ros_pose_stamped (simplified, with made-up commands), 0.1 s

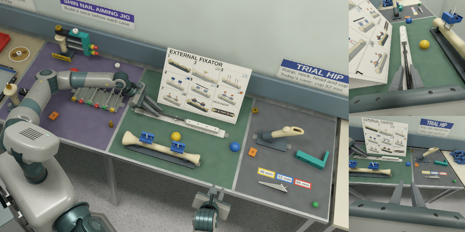R 582 -355 232, 67 36 -64, 47 -88 0, 26. L 709 184 29, 41 -62 -67, -83 -55 0, 24. Base. Camera 15 -658 1635, 39 40 -83, 78 -63 6
right_pose: {position: {x: 0.5823, y: -0.3545, z: 0.2323}, orientation: {x: -0.880, y: -0.221, z: -0.409, w: 0.103}}
right_gripper: {position: 0.0255}
left_pose: {position: {x: 0.7092, y: 0.1842, z: 0.0287}, orientation: {x: 0.805, y: -0.430, z: 0.360, w: 0.193}}
left_gripper: {position: 0.0236}
base: {forward: 0.0000, left: 0.0000, turn_left: 0.000}

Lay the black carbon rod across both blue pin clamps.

left_pose: {position: {x: 0.7091, y: 0.1841, z: 0.0289}, orientation: {x: 0.807, y: -0.427, z: 0.360, w: 0.192}}
left_gripper: {position: 0.0000}
base: {forward: 0.0000, left: -0.0001, turn_left: 0.000}
